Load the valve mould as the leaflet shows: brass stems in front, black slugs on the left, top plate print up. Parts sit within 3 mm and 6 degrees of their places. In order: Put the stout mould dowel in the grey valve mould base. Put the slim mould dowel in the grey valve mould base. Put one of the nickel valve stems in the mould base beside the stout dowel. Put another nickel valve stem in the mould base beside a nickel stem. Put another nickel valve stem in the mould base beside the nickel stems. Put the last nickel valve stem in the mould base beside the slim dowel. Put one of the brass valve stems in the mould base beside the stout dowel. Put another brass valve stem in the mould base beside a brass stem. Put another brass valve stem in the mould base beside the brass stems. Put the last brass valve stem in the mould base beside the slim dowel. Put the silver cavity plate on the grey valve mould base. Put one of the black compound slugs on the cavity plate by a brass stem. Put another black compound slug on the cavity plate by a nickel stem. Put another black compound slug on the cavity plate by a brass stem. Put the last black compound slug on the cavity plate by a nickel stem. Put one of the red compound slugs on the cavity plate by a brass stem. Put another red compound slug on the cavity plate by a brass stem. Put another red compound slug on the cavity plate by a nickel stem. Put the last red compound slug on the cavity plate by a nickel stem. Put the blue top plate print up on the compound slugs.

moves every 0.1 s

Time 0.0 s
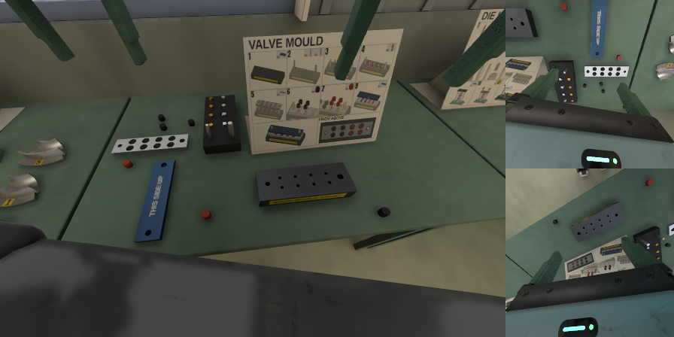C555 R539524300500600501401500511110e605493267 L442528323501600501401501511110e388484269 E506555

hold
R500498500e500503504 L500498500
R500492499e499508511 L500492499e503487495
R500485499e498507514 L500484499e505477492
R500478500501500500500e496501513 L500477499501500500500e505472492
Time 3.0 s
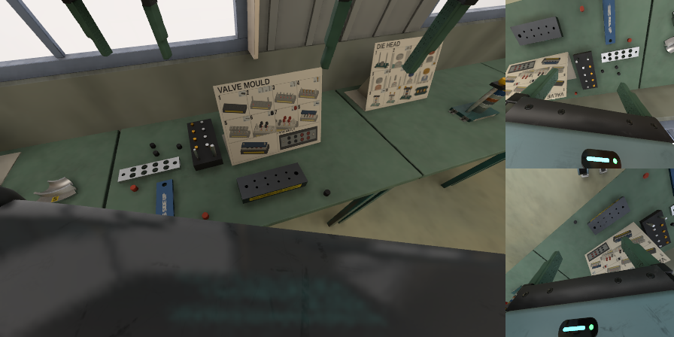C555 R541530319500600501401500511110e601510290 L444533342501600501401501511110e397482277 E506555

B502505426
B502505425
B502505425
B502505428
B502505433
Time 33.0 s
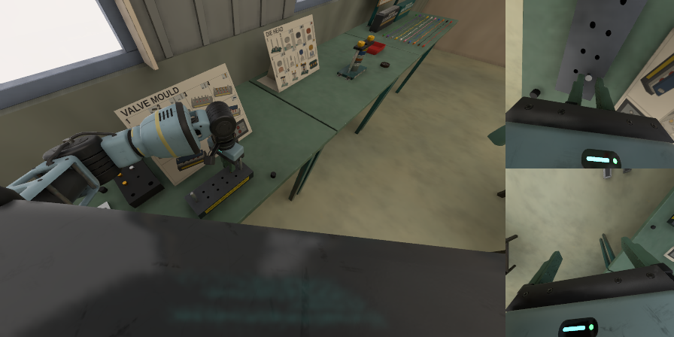C555 R604545295501600501401501511110e642524236 L477623340499600500420500560021e408572307 E506555

L463472489500502500500
L454483486500503500503e457486483
L450492484499503500500e454487477
L450496484499503500500
L450499484500502500500
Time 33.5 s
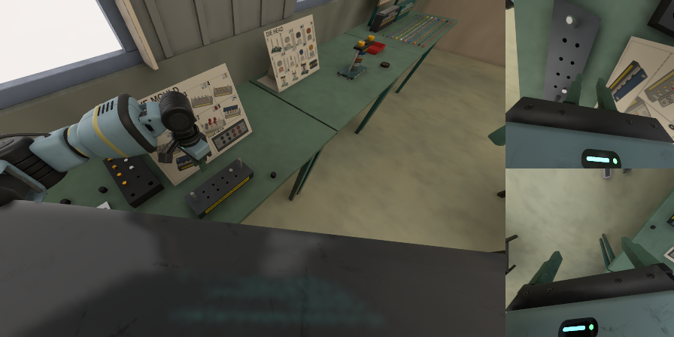C555 R604545295501600501401501511110e642524236 L454614333500600500423500564027e385565296 E506555

L450501484500502500500
L449501485500503500500
L449501487500503500503
L448502490499503500500
L448501493499503500500
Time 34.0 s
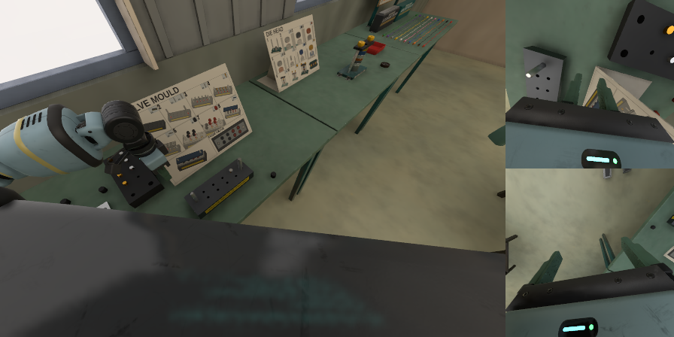C555 R604545295501600501401501511110e642524236 L426615326500600500426500568030e366557276 E506555

L448501498500502501500
L448502503500502501500
L450502512500503500500
L453501521500503500500
L459503530500502500500
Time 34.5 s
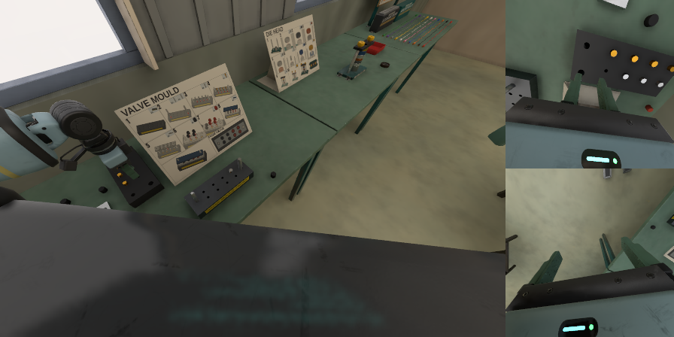C555 R604545295501600501401501511110e642524236 L401616328500600500430500571030e359551264 E506555

L464507535500502500500
L471516533e509508518
L479524525500501501500e509508516
L489523514501501501500
L496517505
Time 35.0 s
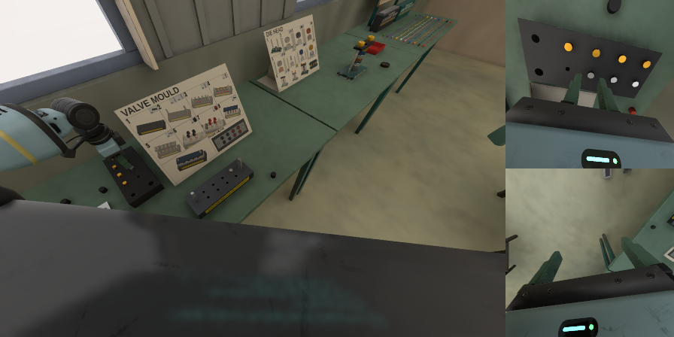C555 R605545295501600501401501511110e642524236 L385625344500600500432500573030e363555271 E506555

L500509501
hold
L501501500
hold
L500500500
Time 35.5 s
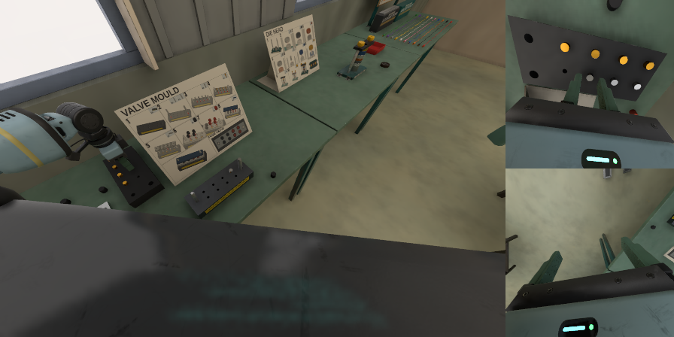C555 R605545295501600501401501511110e642524236 L384627344500600500432500573030e363556272 E506555

hold
L500503500
L500508500
L500511500
L500510500
L500507500
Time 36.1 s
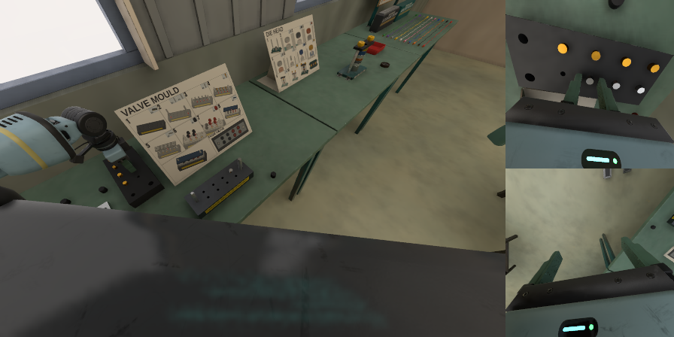C555 R605545295501600501401501511110e642524236 L385630344500600500432500573030e363557272 E506555

L500503500
hold
L500500500500500500470
hold
hold
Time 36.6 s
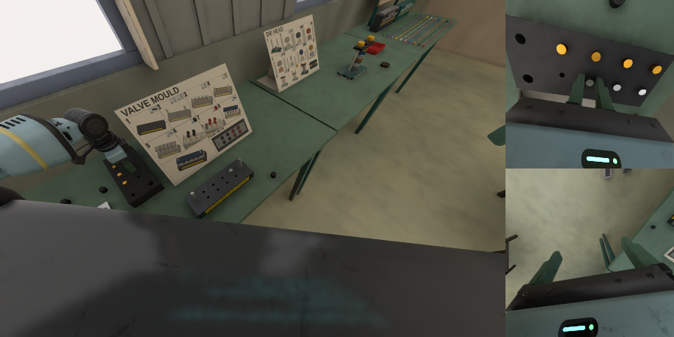C555 R605545295501600501401501511110e642524236 L385632344500600500432500573013e364557272 E506555

hold
hold
hold
L500492500
L500482500
L500474500
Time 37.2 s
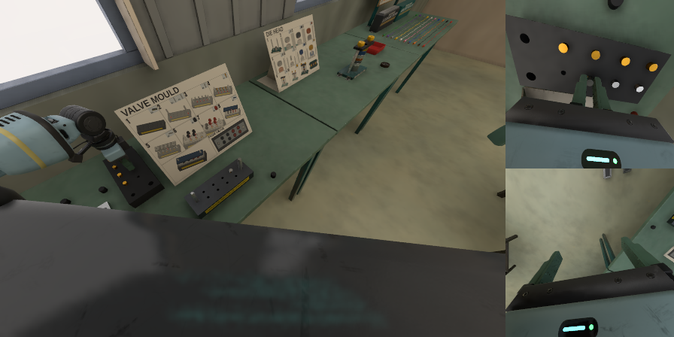C555 R605545295501600501401501511110e642524236 L385629344500600500432500573012e363556272 E506555

L502470498
L509467489
L517468476
L524478465
L530489460
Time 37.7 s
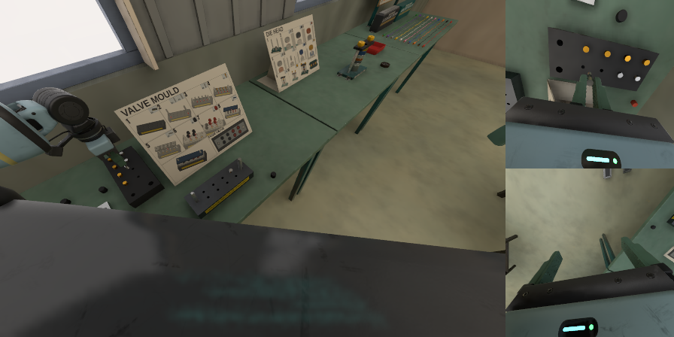C555 R605545295501600501401501511110e642524236 L390613337499600501432499573012e359550265 E506555

L539498464
L546500474
L551501485
L553501493e513513528
L554501500
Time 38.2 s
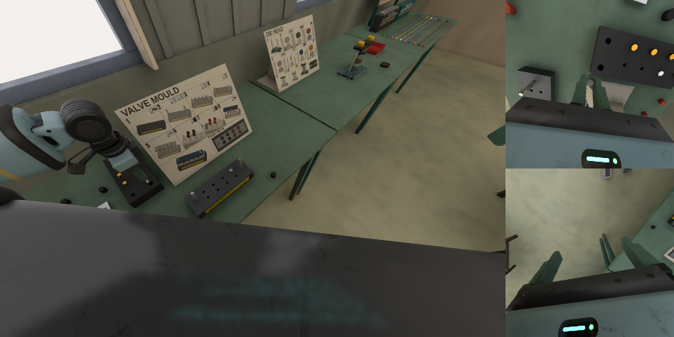C555 R604545295501600501401501511110e642524236 L416612323499600500432499573012e361552268 E506555

L554500505
L554499509
L553500511
L553501512
L553501513e540511537
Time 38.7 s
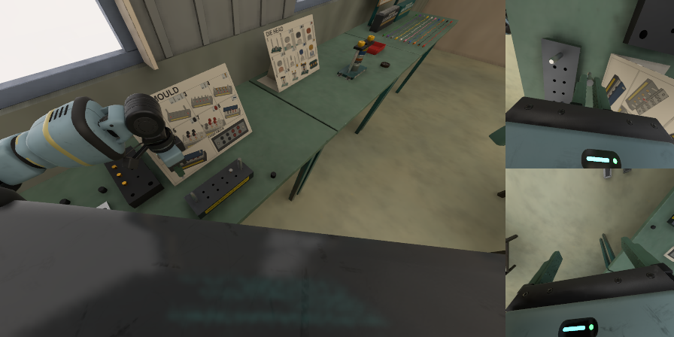C555 R604544295501600501401501511110e642524236 L445611327499600500432500573012e377562290 E506555

L552503513
L551506512
L545514511
L537520509500500499500
L522521505
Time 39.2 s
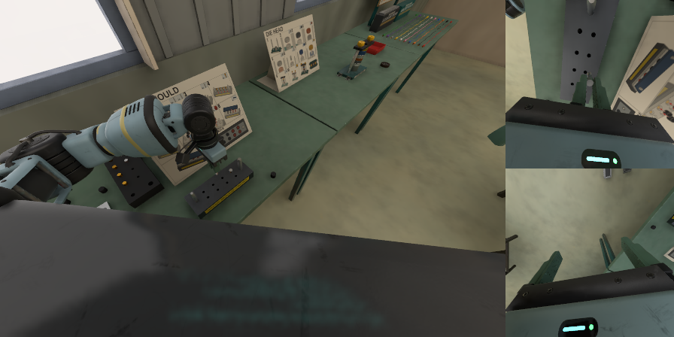C555 R604545295501600501401501511110e642524236 L470617333499600499432500573012e399568304 E506555

L508516502
L501508500
L500503499
hold
hold
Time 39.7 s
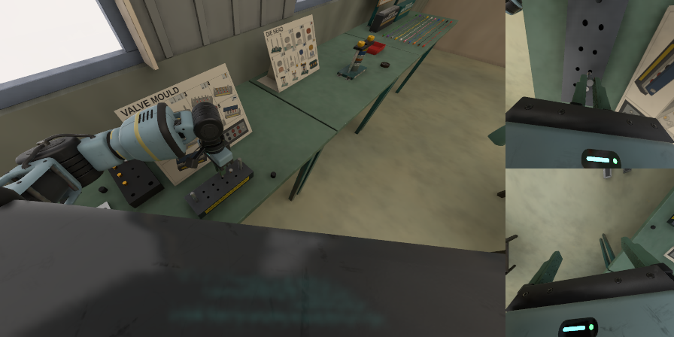C555 R604545295501600501401501511110e642524236 L472622334500600500432500573012e401571304 E506555

L499502500
L499505500
L499508500
L500509500
L500506500
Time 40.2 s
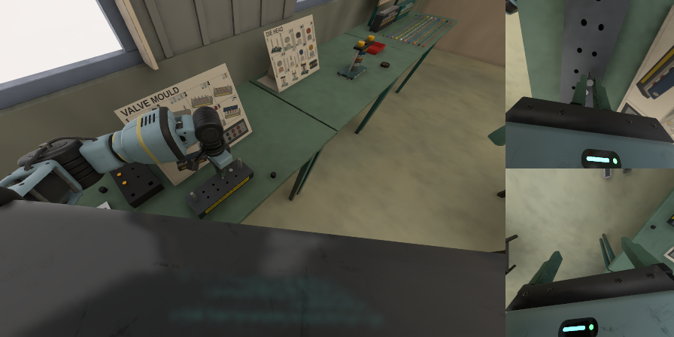C555 R604545295501600501401501511110e642524236 L472625334500600500432500573012e401572303 E506555

hold
hold
L500507500500500501500
L500513500
L500514499
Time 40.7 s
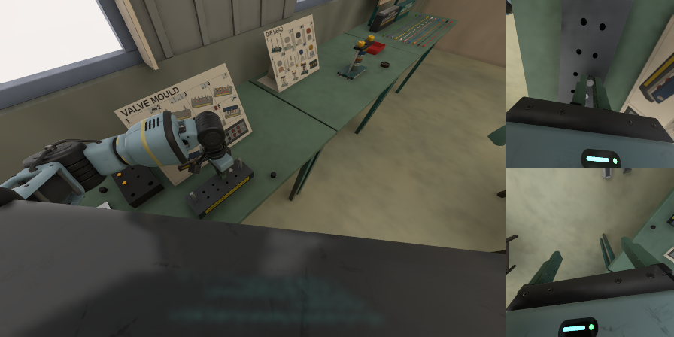C555 R605545295501600501401501511110e642524236 L472628334499600500432500573012e401573303 E506555

L500511500
L500508500
L500504500500500500510
L500501500500500500509
hold
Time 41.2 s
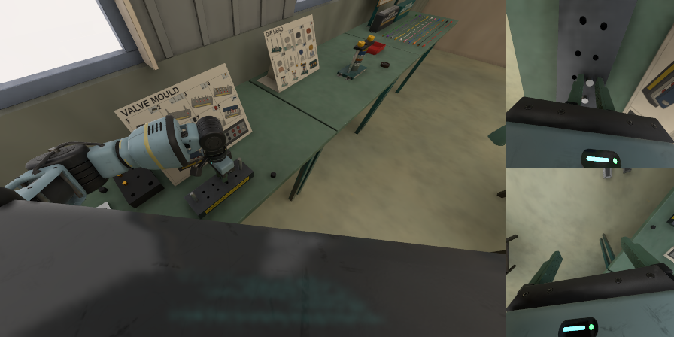C555 R604545295501600501401501511110e642524236 L472632334499600500432500573021e401575302 E506555

hold
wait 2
L499489500
L496477499
L483471492e481483497
L468473483500500500503
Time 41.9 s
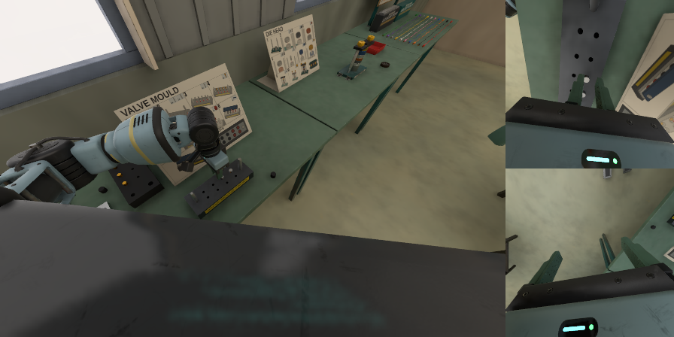C555 R604545295501600501401501511110e642524236 L467622331499600500432499573021e397571302 E506555

L457481477
L452490474500500500504
L450496475
L449498476
L449499481
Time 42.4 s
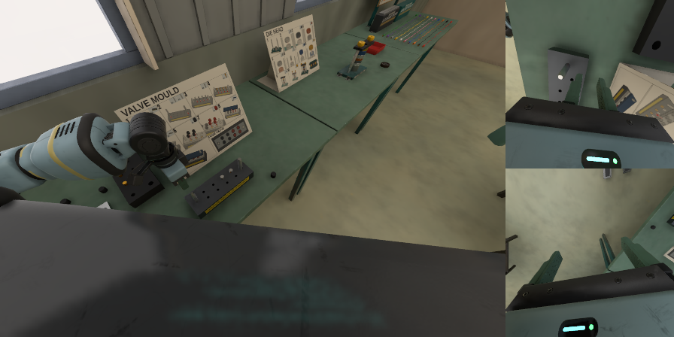C555 R605545295501600501401501511110e642524236 L441618318500600500432499573028e374563285 E506555

L447499485
L445499493
L445498501
L446499510
L448499518
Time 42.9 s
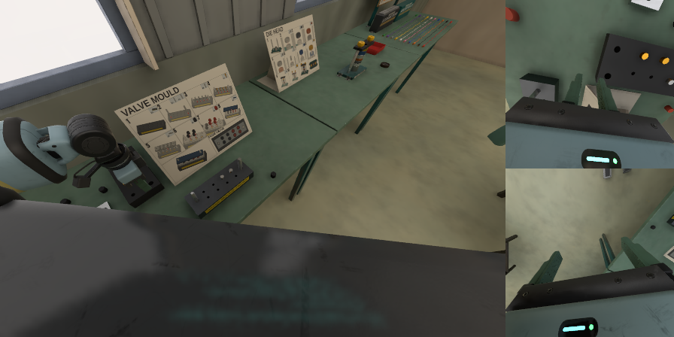C555 R605545295501600501401501511110e642524236 L411617319500600500432500573028e359552264 E506555

L452499526
L455499532
L459499538
L462499541e507504517
L464501543500500500500
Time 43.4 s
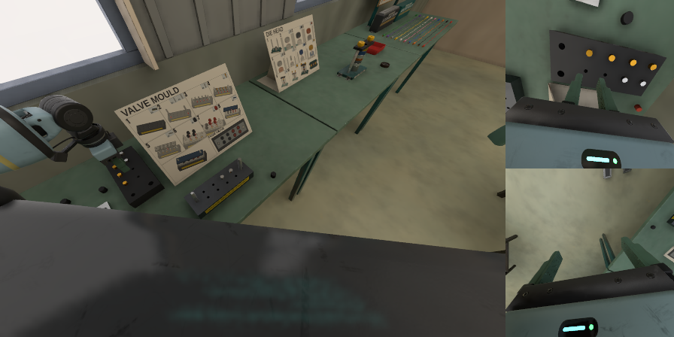C555 R605545295501600501401501511110e642524236 L388617338500600500432500573028e359551265 E506555

L466505542
L470514538
L475521531
L486522518
L496518507
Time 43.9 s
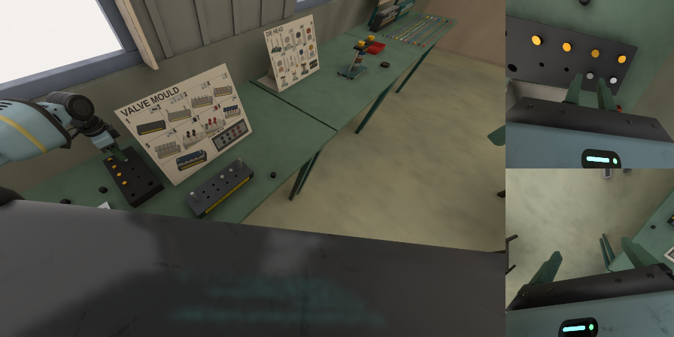C555 R605545295501600501401501511110e642524236 L376625353500600500432501573028e366557277 E506555

L500510501
hold
hold
L501506501500499500500
L501512501
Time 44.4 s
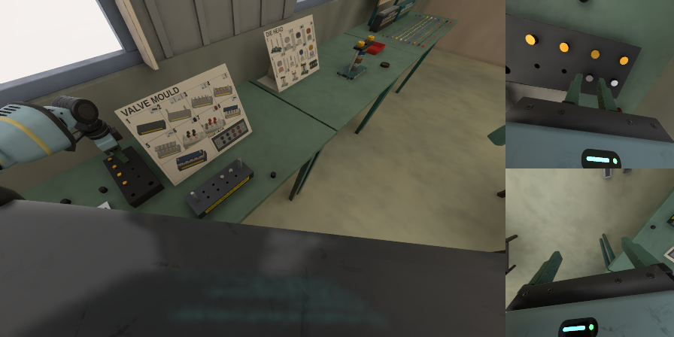C555 R604545295501600501401501511110e642524236 L376628354500600500432500573028e367558278 E506555

L501513500
L500509500
L500505500
hold
hold
L500499500500500500472
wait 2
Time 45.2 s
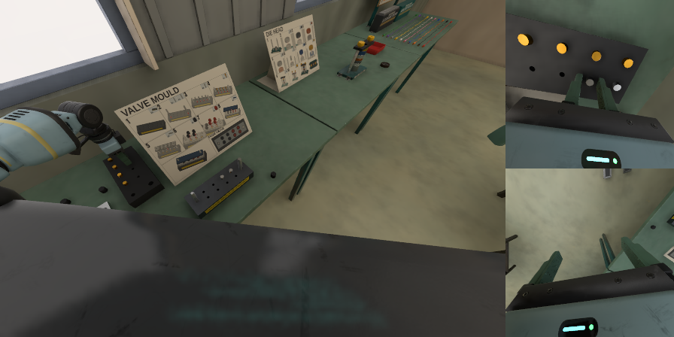C555 R605545295501600501401501511110e642524236 L376632354500600500431500573028e368560278 E506555

hold
hold
hold
hold
hold
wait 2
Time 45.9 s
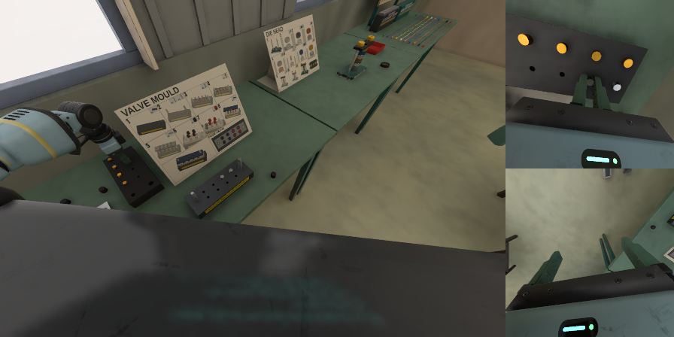C555 R605545295501600501401501511110e642524236 L376632354500600500431500573012e368560278 E506555

L500492500
L500483500
L500474500
L501471498
L506467488
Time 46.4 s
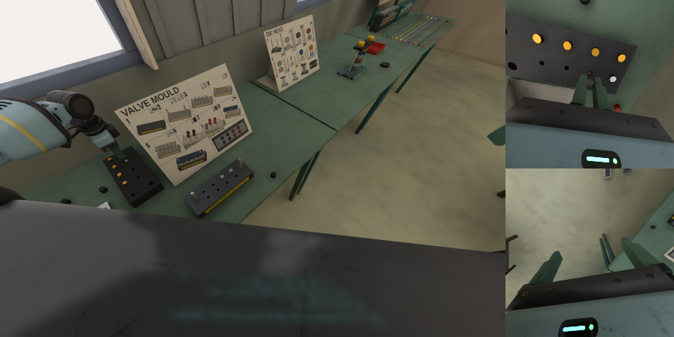C555 R605545295501600501401501511110e642524236 L376623353500600500431500573012e366557277 E506555

L512467476
L518476464
L523487457
L530495458
L537497465
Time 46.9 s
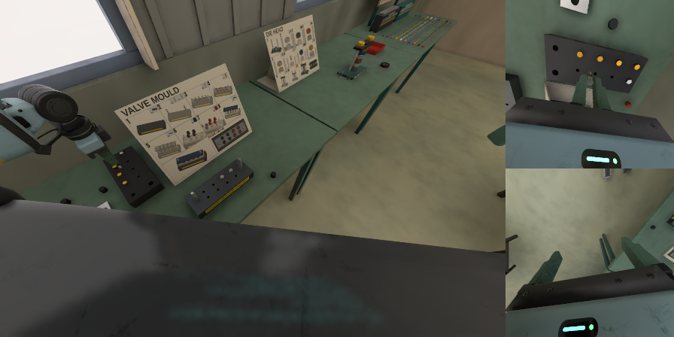C555 R605545295501600501401501511110e642524236 L386611335499600501431499573012e358549263 E506555

L543498473
L548498480e502501506
L552499487e507507517
L553498493e511511525
L552498497e515513530
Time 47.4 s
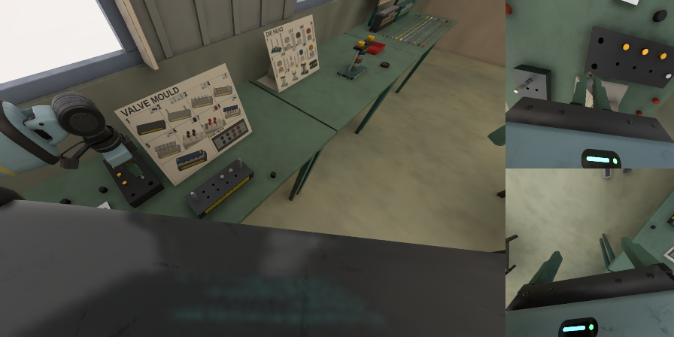C555 R604545295501600501401501511110e642524236 L412609325500600500431500573012e360551268 E506555

L552498500
L552497501
L552498502
L552500503
L552502503
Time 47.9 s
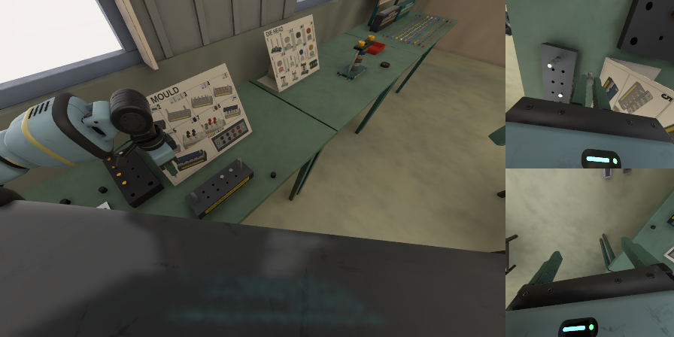C555 R604545295501600501401501511110e642524236 L438608325500600500431500573012e374559287 E506555

L551506503
L549512503e537513529
L540522502e532514520
L529528502
L515525500
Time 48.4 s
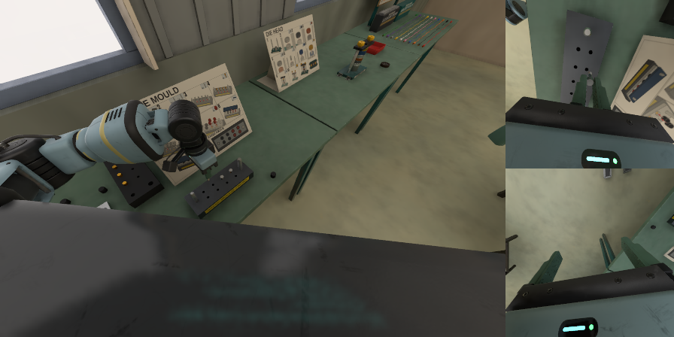C555 R604545295501600501401501511110e642524236 L463617327500600500431500573012e391568300 E506555

L504518499
L500508500
hold
L500500500
hold
hold
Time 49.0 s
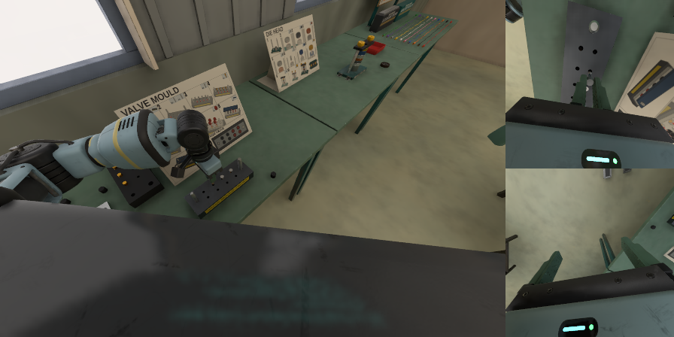C555 R604545295501600501401501511110e642524236 L465622327500600500431500573012e392570299 E506555

L499502500
L499505500
L500508500
L500508500
L500505500
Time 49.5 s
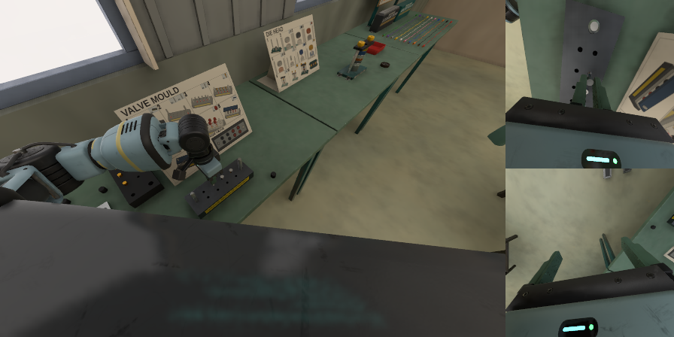C555 R605545295501600501401501511110e642524236 L465625327500600500431500573012e392571299 E506555

hold
hold
L500507499
L500514499
L500515500
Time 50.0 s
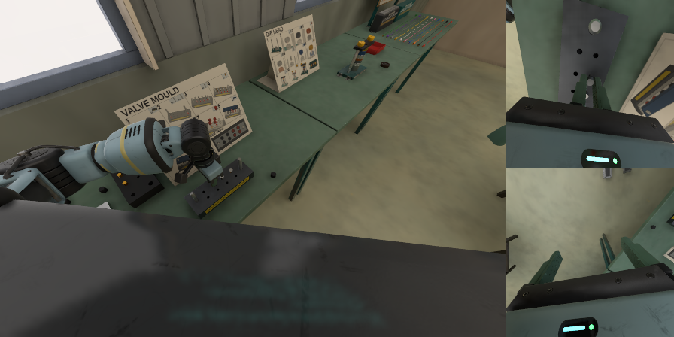C555 R605545295501600501401501511110e642524236 L464629327500600500431500573012e392573298 E506555

L500511500
L500507500
L500504500500500500510
L500502500500500500509
hold
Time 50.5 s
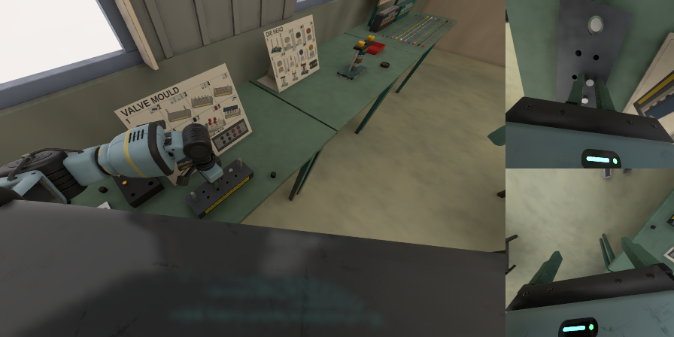C555 R604545295501600501401501511110e642524236 L464632327500600500431500573021e393574298 E506555

hold
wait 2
L500489500
L497479499
L484472495
L468472491500500500503
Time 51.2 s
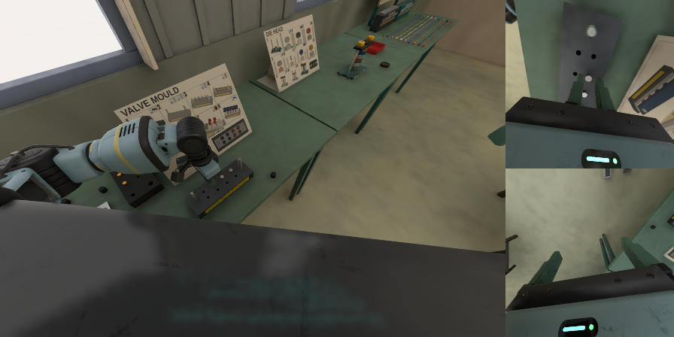C555 R604545295501600501401501511110e642524236 L463626326500600500431500573021e389571297 E506555

L457480487
L452490484500500500503e460480469
L449495484e460479464
L448497485e463479460
L449499487e468479459
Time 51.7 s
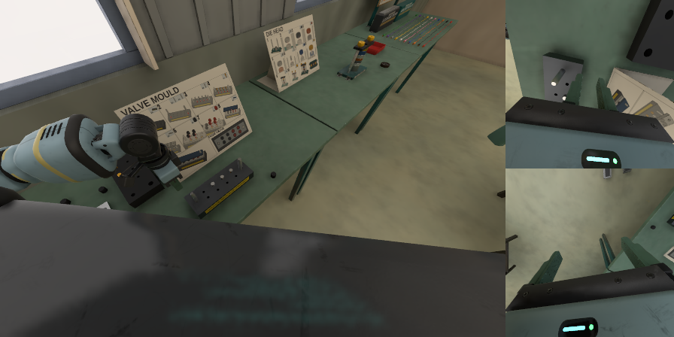C555 R605545295501600501401501511110e642524236 L436618318500600500431500573027e368560279 E506555

L448498491
L447499496
L447499502499500501503
L448499510
L450499517
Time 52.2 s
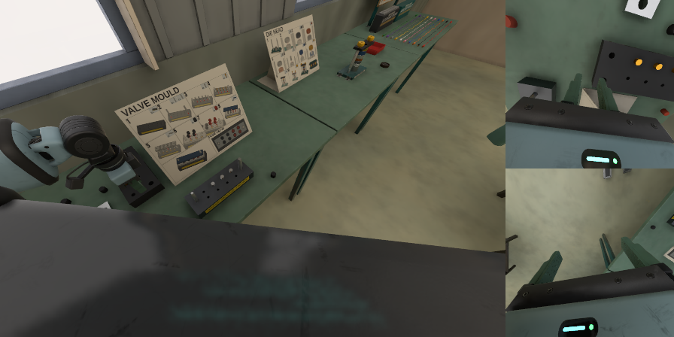C555 R605545295501600501401501511110e642524236 L408618318500600500431500573030e357549261 E506555

L454499524
L457499530
L461498536
L465499540
L469499543
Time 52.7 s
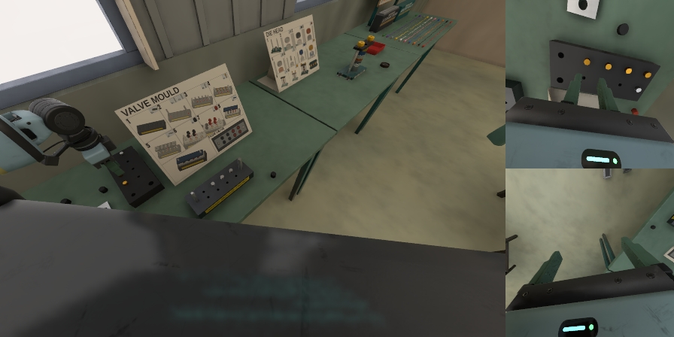C555 R605545295501600501401501511110e642524236 L385617335500600499431500573030e358550263 E506555

L471500544e514510530
L472503545501500500500e517509533
L473506545
L476514539
L482521531
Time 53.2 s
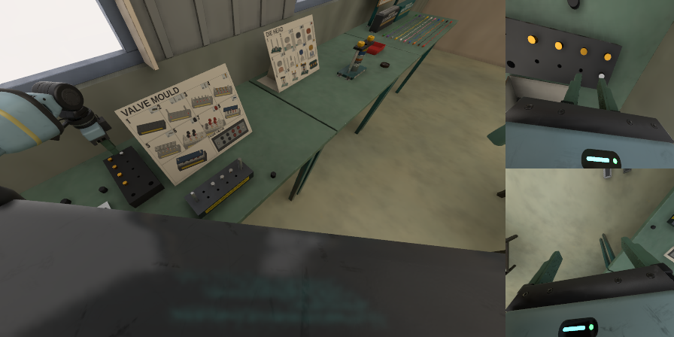C555 R605545295501600501401501511110e642524236 L370620358501600500432501573030e368556281 E506555

L490522518
L497517507
L500509501
hold
hold
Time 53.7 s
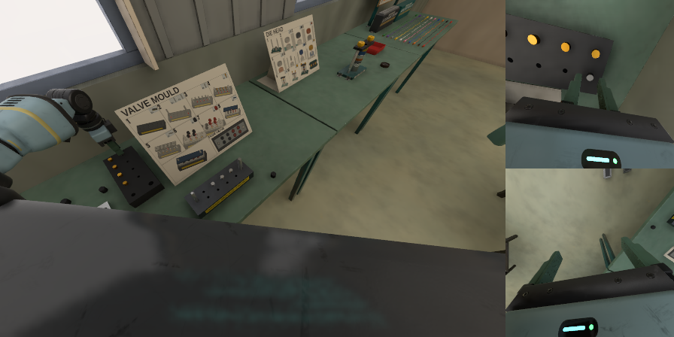C555 R605545295501600501401501511110e642524236 L367627362500600500432500573030e373559286 E506555

hold
L500506500
L500511500
L500512501
L500509501
